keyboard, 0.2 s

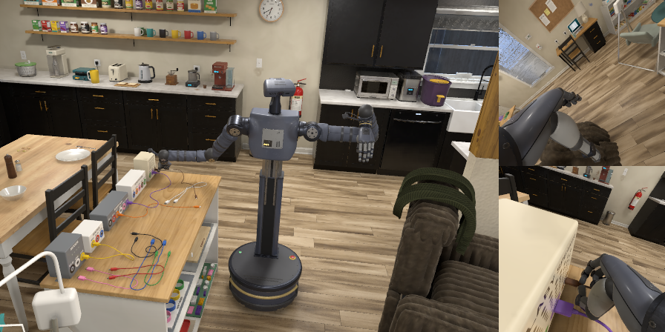R -583 1167 2409, -37 92 9, 22 -1 97, 0, tips 17 38 107, 20 53 108, 7 45 63, -10 43 56, -22 42 51. L 579 725 1758, 0 100 0, 12 0 99, 96, tips 15 12 123, 21 -106 124, 4 -106 125, -13 -107 122, -28 -104 102. Base. Camera 1198, 2 42 91, 100 -4 0

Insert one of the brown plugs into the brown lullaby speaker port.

R> d2 s1 thumb 0 -1 1 index 0 1 1 little 0 0 -1
